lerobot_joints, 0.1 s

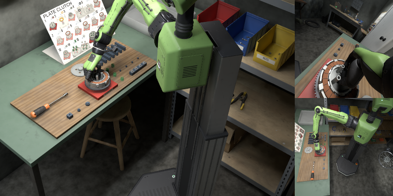R joints -56 95 98 17 69, 339 -407 933, -2 10 -100, 82 57 4, 7, tips 17 31 105, 18 61 108, 6 44 74, -10 40 66. Torso joints 826. Base. Camera 557 1181 2317, -22 -69 -69, -96 27 4
{"j1.pos": -56.3, "j2.pos": 94.6, "j3.pos": 98.1, "j4.pos": 16.8, "j5.pos": 69.0, "grip.pos": 7, "thumb_x.pos": 16.7, "thumb_y.pos": 30.6, "thumb_z.pos": 105.0, "index_x.pos": 17.9, "index_y.pos": 61.0, "index_z.pos": 108.1, "middle_x.pos": 6.4, "middle_y.pos": 43.6, "middle_z.pos": 74.1, "ring_x.pos": -10.1, "ring_y.pos": 40.1, "ring_z.pos": 66.1, "t1.pos": 825.9, "forward.pos": 0.0, "left.pos": 0.0, "turn_left.pos": 0.0}

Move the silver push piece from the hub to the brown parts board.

{"j1.pos": -56.3, "j2.pos": 94.4, "j3.pos": 97.9, "j4.pos": 17.0, "j5.pos": 68.9, "grip.pos": 7, "thumb_x.pos": 17.7, "thumb_y.pos": 31.3, "thumb_z.pos": 105.4, "index_x.pos": 17.3, "index_y.pos": 61.4, "index_z.pos": 107.8, "middle_x.pos": 5.4, "middle_y.pos": 43.6, "middle_z.pos": 74.1, "ring_x.pos": -10.1, "ring_y.pos": 40.0, "ring_z.pos": 66.2, "t1.pos": 825.8, "forward.pos": 0.0, "left.pos": 0.0, "turn_left.pos": 0.0}
